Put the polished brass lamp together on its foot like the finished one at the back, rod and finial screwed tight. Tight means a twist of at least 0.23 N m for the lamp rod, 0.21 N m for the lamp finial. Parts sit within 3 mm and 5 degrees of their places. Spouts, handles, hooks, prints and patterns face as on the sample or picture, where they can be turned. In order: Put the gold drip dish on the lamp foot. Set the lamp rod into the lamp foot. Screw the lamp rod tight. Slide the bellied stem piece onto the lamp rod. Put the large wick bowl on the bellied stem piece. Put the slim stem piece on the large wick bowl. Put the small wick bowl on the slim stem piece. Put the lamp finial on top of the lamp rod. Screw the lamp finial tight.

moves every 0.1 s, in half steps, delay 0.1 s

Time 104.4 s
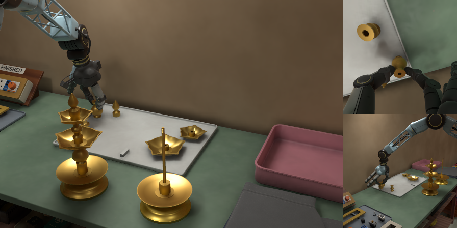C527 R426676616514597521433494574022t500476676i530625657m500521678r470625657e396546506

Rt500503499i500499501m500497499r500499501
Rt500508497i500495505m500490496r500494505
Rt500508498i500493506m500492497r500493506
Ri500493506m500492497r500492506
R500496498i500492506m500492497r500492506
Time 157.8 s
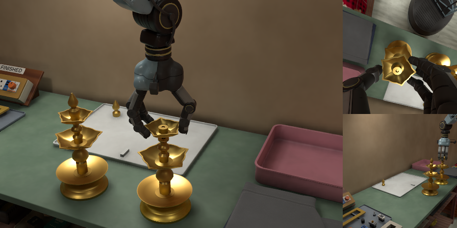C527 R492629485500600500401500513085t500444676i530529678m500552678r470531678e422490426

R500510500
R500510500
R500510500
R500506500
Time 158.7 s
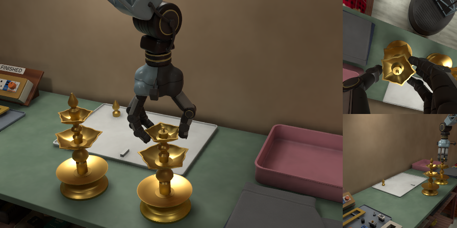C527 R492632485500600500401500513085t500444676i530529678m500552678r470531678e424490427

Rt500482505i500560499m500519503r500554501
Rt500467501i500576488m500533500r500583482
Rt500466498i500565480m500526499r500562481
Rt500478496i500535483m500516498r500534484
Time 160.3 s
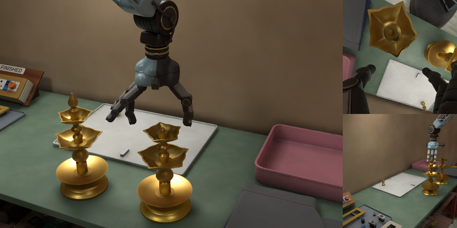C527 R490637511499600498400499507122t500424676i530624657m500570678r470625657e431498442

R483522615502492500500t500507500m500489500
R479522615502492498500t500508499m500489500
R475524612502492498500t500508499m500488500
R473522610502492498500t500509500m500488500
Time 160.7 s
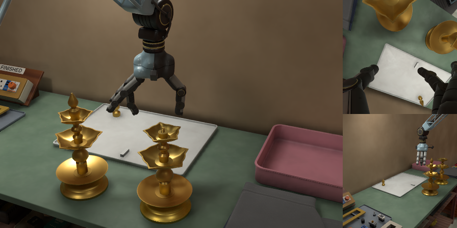C527 R486641535499600498400499501101t500433676i530624657m500556678r470625657e434507457

R469522612502492500500t500509500m500495500
R467522611502492500500t500509500m500495500
R461524609502492500500t500509500m500496500
R456522606502492498500t500509500
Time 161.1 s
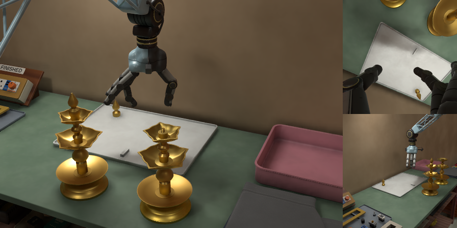C527 R480646558499600498400499496081t500442676i530624657m500547678r470625657e435518471

R452522602502494498500t500510500m500498500e480554566
R446522601502494500500t500503500i500499501m500493499r500499501e476556566
R440522599502492500500i500501500m500499500r500500499
R437522596502492500500t500502500m500501500
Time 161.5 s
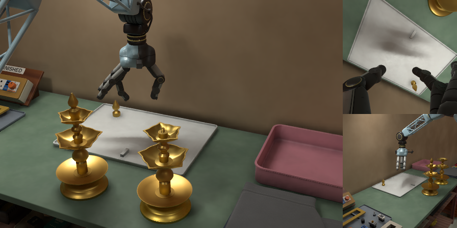C527 R468651582499600499400499490066t500451676i530624657m500541678r470624657e431533488

R433524592502492498500t500503500r500501499
R433526592500492498500
R433530592500492500500
R439534587502492500500
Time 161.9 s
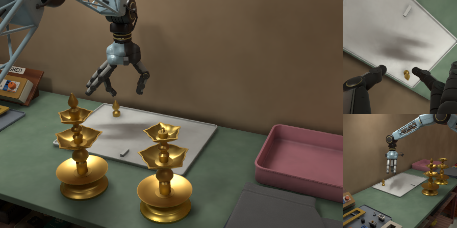C527 R456655599500600498401500485066t500453676i530625657m500543678r470625656e426543497

R447538575502492500500
R458538556502494500500
R475538534502496500500
R491528513
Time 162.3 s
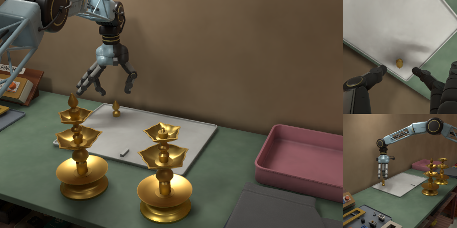C527 R445663614500600498402499480066t500454676i530625657m500543678r470625657e421561508

R498512502
hold
hold
hold
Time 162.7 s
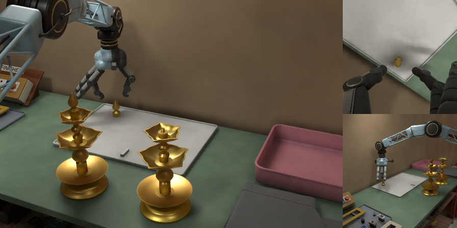C527 R443667616500600499402500479066t500454676i530625657m500543678r470625657e421563509

hold
R502504500t500504500m500497500
R502510502500498500500t500505500m500495500
R504518502t500505500
R504524502t500505500m500495500
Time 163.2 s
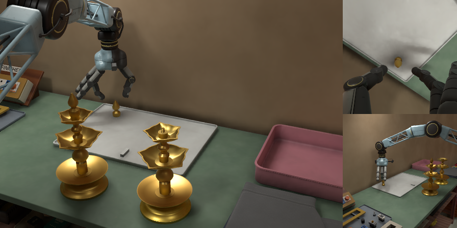C527 R444668616500600499402500479061t500456676i530625657m500541678r470625657e421564509

R504530500t500505500m500495500
R504532500502500498500t500505500m500495500
R502532500t500505500m500495500
R502530500t500506500m500495500
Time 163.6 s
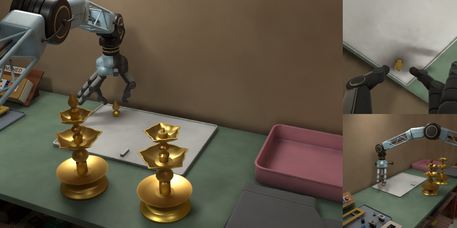C527 R444673617500600499402500478050t500461676i530625657m500535678r470625657e421568510

R500528500t500506500m500496500
R500522500t500506500m500496500
R500512500t500506500m500496500
R500506500t500506500m500496500
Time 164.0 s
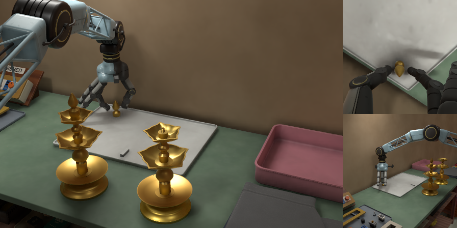C527 R445680617501600500402500478037t500469676i530625657m500529678r470625657e422571511

Rt500506500m500496500
Rt500506500m500496500
Rt500506500m500496500
Rt500500499m500496501
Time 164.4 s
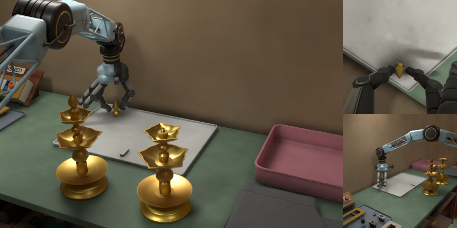C527 R445680617501600500402501478028t500474676i530625657m500525678r470625657e421571511

Rt500501499m500500501
Rt500506498i500498501m500492497r500497502
Rt500512496i500495505m500485494r500493506
Rt500516494i500493506m500479491r500493506
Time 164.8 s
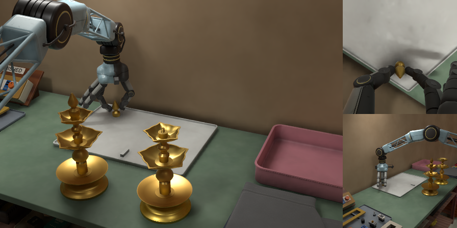C527 R445680617501600500402500478022t500477676i530623659m500522678r470622659e422571511

Rt500515495i500492506r500492506
Ri500492506m500479492r500492506
R500496500i500492506r500492506
R500484498i500492505r500492505
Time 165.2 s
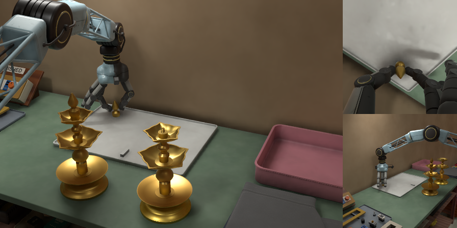C527 R445680617501600500402500478021t500478675i530613666m500522678r470612667e422571511

R503468494500498500500i500492505r500492505
R508448481i500492505r500492505
R516434463500498500500i500492505r500492505
R522426442500498500500i500492504r500492504e506402456
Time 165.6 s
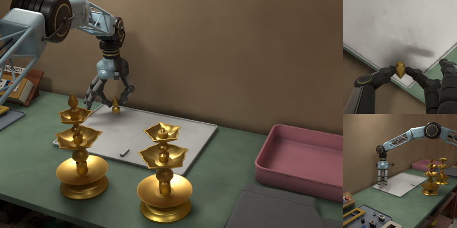C527 R446673615501600500403501477021t500478675i530605672m500522678r470604672e422566509

R527424424500498500500
R532426417500498500500i500496502r500496502
R532430413i500496502r500497501
R532434413498498500500
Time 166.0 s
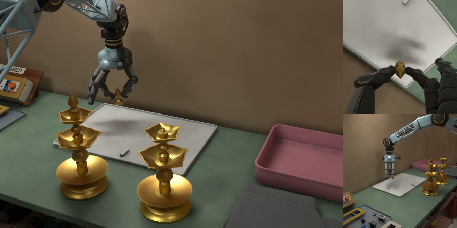C527 R451659600501600501403501476021t500478675i530597675m500522678r470597676e424545499

R533436411
R535438409498498502500
R535438409498498502500
R535440409
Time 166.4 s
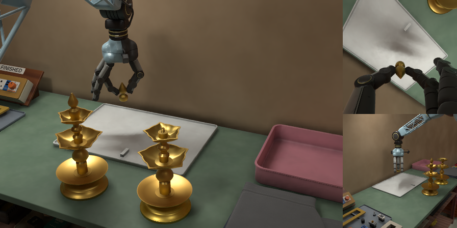C527 R459645579501600501403501474021t500478675i530595677m500522678r470595676e428523480

R535442409498498500500e499436430
R537444407e495438429
R535442407498498500500
R537444405498498500500
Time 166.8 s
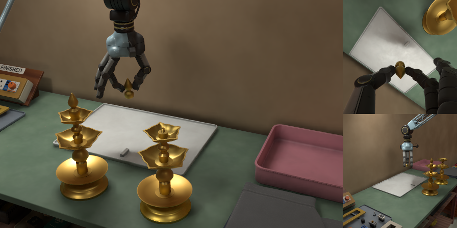C527 R466633560501600500404501473021t500478675i530595677m500522678r470595676e427510465

R537448405
R537452405498498502500
R537454403
R538456401500498500500
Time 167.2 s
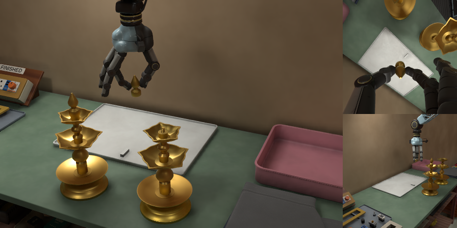C527 R473625543501600500404501472021t500478675i530595677m500522678r470595676e427502454

R538458399500498500500
R538464399
R540472397498498500500
R540478397498498500500e481476448
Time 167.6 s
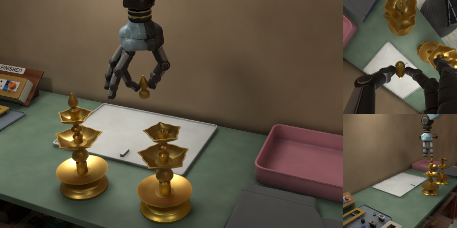C527 R481617522501600501404501471021t500478675i530595677m500522678r470595676e424494438

R540484395498498500500e480480452
R540494395
R540504397498498500500
R535510409
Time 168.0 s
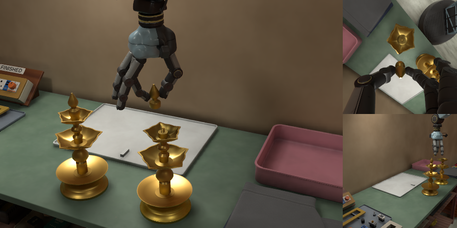C527 R489615501501600500405501469021t500478675i530595677m500522678r470595676e420490427

R529514426
R519514450498498500500
R513508467
R505502486
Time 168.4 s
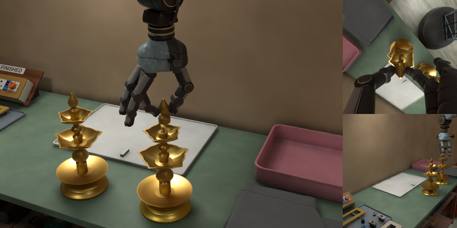C527 R495618487501600500405501468021t500478675i530595677m500522678r470595676e420488421

R502500496500500500500
R500500500
hold
hold
hold
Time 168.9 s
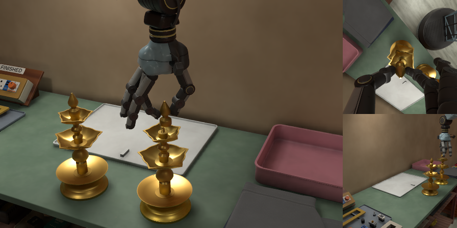C527 R495618486501600500405501468021t500478675i530595677m500522678r470595676e420488421

R498498500t500513496m500478491
R496500498500502502500
R494502495
R494502495500500504500
R494502497
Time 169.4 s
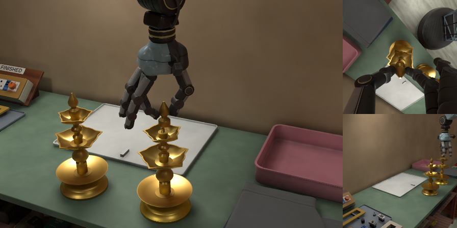C527 R494618486500600500405500468021t500478676i530595677m500522678r470595676e420488421

R498506500
R498510500
R500510500
R500508500
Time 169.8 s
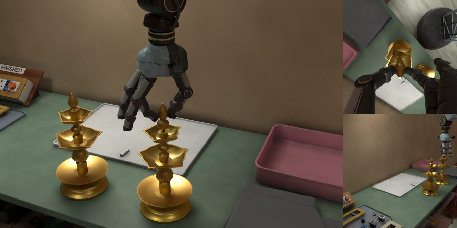C527 R494620485499600500405499468021t500478676i530595677m500522678r470595676e421488422

R500508500
R500506498
hold
R500500500
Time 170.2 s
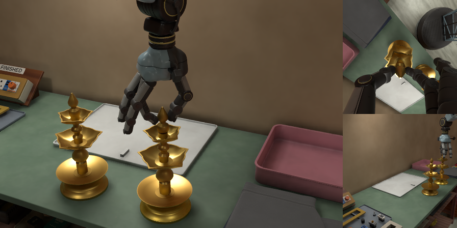C527 R494622485499600500405499468021t500478676i530595677m500522678r470595676e422489422

hold
hold
R500500500500522500500
R500500500498546500500
R500500500498570500500
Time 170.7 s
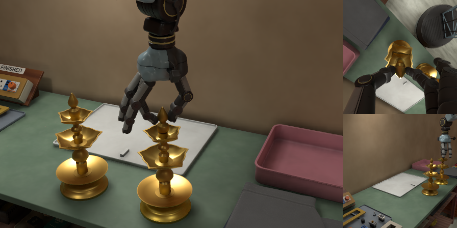C527 R494622485499600500403499477021t500478676i530595677m500522678r470595676e422489422

R500500500498584500500
R500500498500590500500
R500500500500590500500
R500500500500592500500
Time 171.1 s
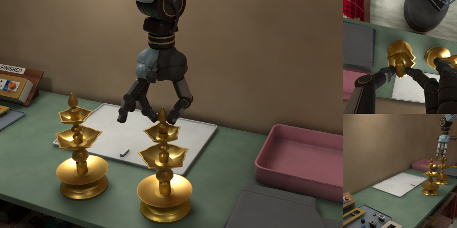C527 R494622485499600500406499535021t500478676i530595677m500522678r470595676e420489424

R500500500498592500500
R500500500498592502500
R500500500498592502500
R500500500500592500500e488500517
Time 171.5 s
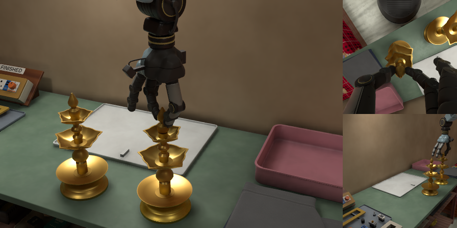C527 R493622485498600499454500589021t500478676i530595677m500522678r470595676e418489427

R500500500498592498500
R500500500498592500500
R500502500498590500500
R500500500500590500500
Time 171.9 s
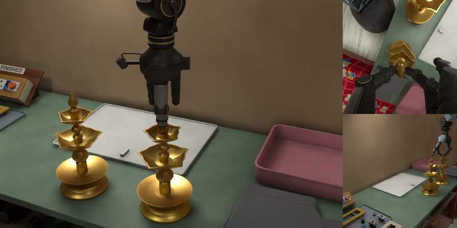C527 R493622485499600499518501598021t500478676i530595677m500522678r470595676e416489430

R500500500500592500500
R500502500500592500500
R500500500498592500500
R500500500498592500500
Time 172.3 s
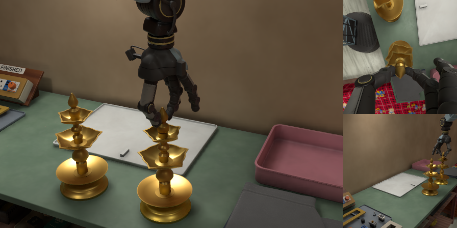C527 R493622485499600500568501573021t500478676i530595677m500522678r470595676e414489431

R500502502498592500500
R500500500498592500500
R500500500500592500500
R502502500500590500500
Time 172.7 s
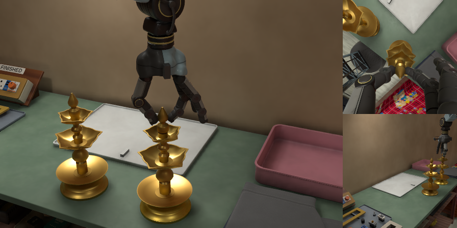C527 R493622485499600499599501516021t500478676i530595677m500522677r470595676e412489434

R502502500498590500500e486506523
R502502502498592500500
R500500502498592500500
R502500500500592500500
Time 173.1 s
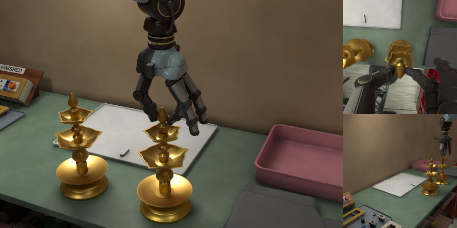C527 R493622485499600499588501453021t500478676i530595677m500522677r470595676e410490437

R502502500498594500500
R502502500498596500500
R502502500498596500500
R502502500498596500500
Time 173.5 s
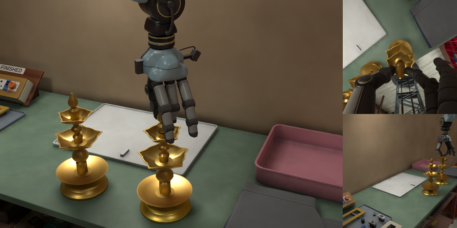C527 R493622485499600500531500405021t500478676i530595677m500522677r470595676e407491442

R502502500498596500500e479510532
R502502500498596500500
R502502500498596500500
R502502500498598500500
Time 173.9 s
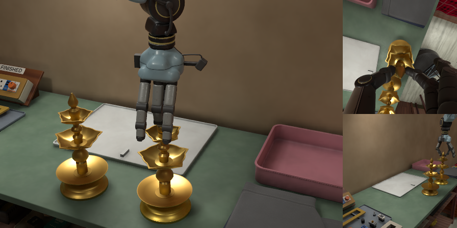C527 R493622485498600500472499404021t500478676i530595677m500522677r470595676e404493447

R502502500498600500500
R500502500498598500500
R500502500498572500500
hold
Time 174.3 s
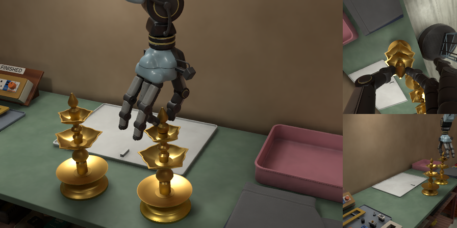C527 R494622485499600500417499444021t500478676i530595677m500522677r470595676e399496454

R502502500500508500500
R502502500500500500500
R500498500
hold
hold
